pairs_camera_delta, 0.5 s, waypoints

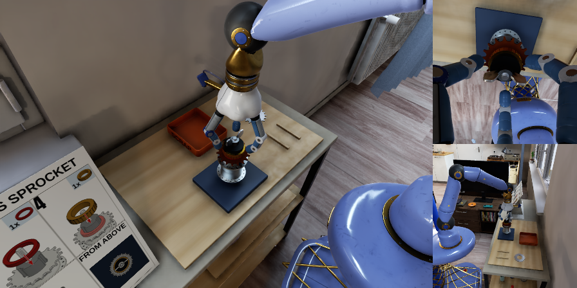R 40 -11 632, -3 67 74, 92 -26 28, 61, tips 0 -39 147, 33 19 147, -33 20 147. Camera 635, 2 -66 -75

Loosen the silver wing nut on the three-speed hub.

position x=+0 y=+0 z=+0 rotation rx=+0.1 ry=-1.8 rz=-2.1 grip=-17 thumb thumb_x=+0 thumb_y=+9 thumb_z=+0 index index_x=-8 index_y=-4 index_z=+0 middle middle_x=+7 middle_y=-4 middle_z=+0
